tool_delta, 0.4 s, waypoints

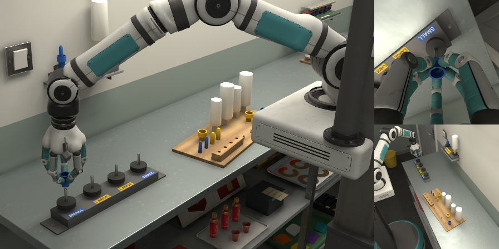R -286 738 1243, -5 100 6, -77 -7 64, 21, tips 0 -18 146, 17 -6 146, 11 15 146, -11 16 146, -17 -6 146. Base. Camera 865, 2 42 91, 100 -4 0

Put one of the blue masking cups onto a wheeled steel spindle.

R501499508500500500485t500520487i475511483m484475480r516476481l527512480
